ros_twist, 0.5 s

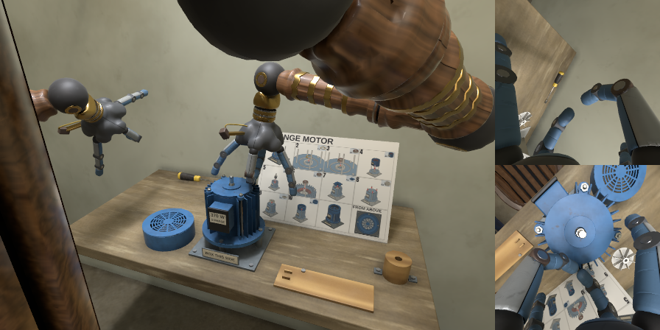R 583 -33 192, -6 15 -99, 99 10 -4, 3, tips 0 -12 163, 116 0 177, 1 11 163, -116 0 177. L 581 409 290, 78 26 -57, -6 94 34, 24, tips 0 22 163, 144 0 160, 0 -22 163, -146 0 157. Base. Camera -138 -316 569, 85 35 -39, 37 -93 -2

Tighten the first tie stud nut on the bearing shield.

right_twist: {linear: {x: 0.000, y: 0.000, z: 0.000}, angular: {x: 0.00, y: 0.00, z: 0.00}}
right_gripper: {position: 0.007}
right_thumb: {thumb_x: -0.001, thumb_y: -0.051, thumb_z: 0.044}
right_index: {index_x: 0.000, index_y: 0.000, index_z: 0.000}
right_middle: {middle_x: 0.002, middle_y: 0.071, middle_z: 0.070}
right_ring: {ring_x: 0.000, ring_y: 0.000, ring_z: 0.000}
left_twist: {linear: {x: 0.000, y: 0.000, z: 0.000}, angular: {x: 0.00, y: 0.00, z: 0.00}}
left_gripper: {position: 0.025}
left_thumb: {thumb_x: 0.000, thumb_y: 0.000, thumb_z: 0.000}
left_index: {index_x: 0.000, index_y: 0.000, index_z: 0.000}
left_middle: {middle_x: 0.000, middle_y: 0.000, middle_z: 0.000}
left_ring: {ring_x: 0.000, ring_y: 0.000, ring_z: 0.000}
cmd_vel: {linear: {x: 0.000, y: 0.000}, angular: {z: 0.000}}
